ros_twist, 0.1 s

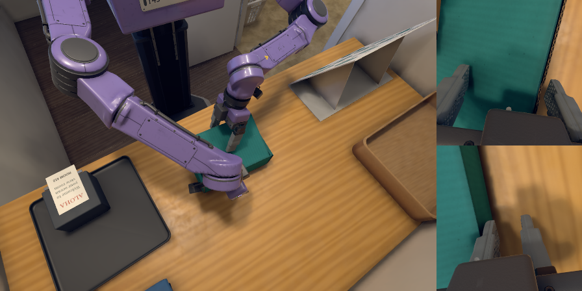R 629 -45 58, 0 31 -95, 100 -1 0, 28. L 490 -20 100, 20 -30 -93, -98 -2 -20, 89. Base. Camera 748 -216 713, -35 25 -90, 46 89 7

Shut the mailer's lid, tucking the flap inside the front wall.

right_twist: {linear: {x: 0.000, y: 0.000, z: 0.000}, angular: {x: 0.00, y: 0.00, z: 0.00}}
right_gripper: {position: 0.028}
left_twist: {linear: {x: -0.014, y: 0.003, z: -0.037}, angular: {x: 0.00, y: 0.00, z: 0.00}}
left_gripper: {position: 0.094}
cmd_vel: {linear: {x: 0.000, y: 0.000}, angular: {z: 0.00}}
